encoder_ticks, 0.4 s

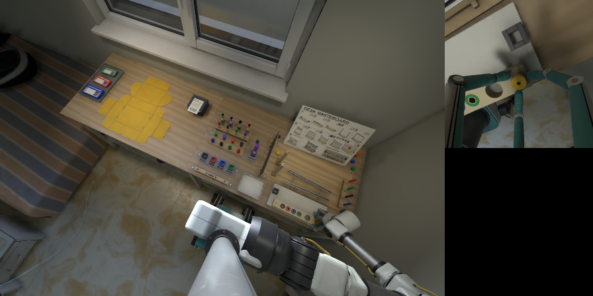R joints 0 89 -58 121 48 -45 -163, 261 -470 49, 1 0 -100, -84 -54 -1, 32, tips 0 -22 199, 19 11 200, -20 11 199. Torso joints 502. Base. Camera 24 12 1255, 33 16 -93, 42 -91 -1
2051,3057,1387,3429,2599,1541,199,32,0,-22,199,19,11,200,-20,11,199,502,0,0,2048

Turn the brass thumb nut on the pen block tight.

2051,3058,1387,3429,2599,1541,190,24,0,-18,199,14,8,199,-16,9,199,502,0,0,2048
